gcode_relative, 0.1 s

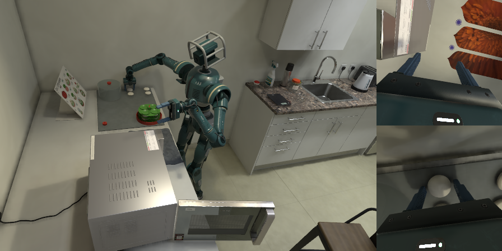R 319 -683 927, -4 -17 -98, -98 18 1, 68. L 560 291 1309, 100 -2 -9, 9 -2 100, 88. Base. Camera 1120 1242 2056, -51 -63 -59, -82 56 11

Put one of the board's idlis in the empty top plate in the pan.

T1 G91 G1 X0.0 Y0.0 Z0.0 A0.0 B0.0 C0.0 S50.7
